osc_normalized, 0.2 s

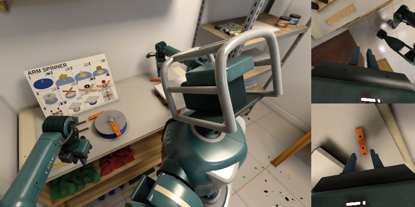R 482 -576 76, -1 0 -100, 55 -84 -1, 42. L 389 220 188, 0 0 -100, -92 -38 0, 22. Base. Camera 41 331 771, 31 -63 -71, -87 -49 5

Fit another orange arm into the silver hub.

[-0.002, -0.002, -0.063, 0.000, 0.000, 0.000, 0.23, 0.000, 0.000, 0.000, 0.000, 0.000, 0.000, 0.60, 0.000, 0.000, 0.000]
